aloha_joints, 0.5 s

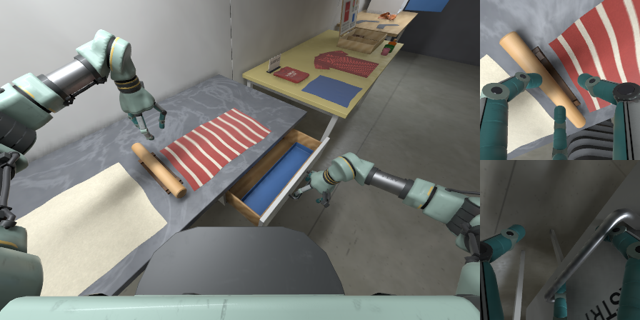R joints 49 56 -74 99 -133 70 154, 475 -298 735, 17 20 -97, 64 72 26, 100, tips 0 -58 147, 50 29 146, -50 29 146. L joints 90 44 -79 81 -136 125 -54, 566 307 1007, -1 0 -100, 69 -73 0, 53, tips 0 35 147, 30 -17 147, -30 -17 147. Torso joints 368. Base. Head 0 50. Camera 104 0 1398, 64 0 -77, 0 -100 0
[1.566, 0.762, -1.381, 1.409, -2.373, 2.187, -0.940, 0.37, 0.000, 0.035, 0.147, 0.030, -0.017, 0.147, -0.030, -0.017, 0.147, 0.853, 0.981, -1.292, 1.725, -2.322, 1.227, 2.693, 0.70, 0.000, -0.058, 0.147, 0.050, 0.029, 0.146, -0.050, 0.029, 0.146, 0.368, 0.000, 0.000, 0.000, -0.002, 0.874]

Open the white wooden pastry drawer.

[1.547, 0.715, -1.369, 1.305, -2.397, 2.167, -0.852, 0.37, 0.000, 0.035, 0.147, 0.030, -0.018, 0.147, -0.030, -0.018, 0.147, 0.643, 1.322, -1.240, 1.850, -2.133, 0.972, 2.578, 0.69, 0.000, -0.059, 0.147, 0.050, 0.027, 0.146, -0.050, 0.025, 0.146, 0.368, 0.000, 0.000, 0.000, -0.001, 0.874]
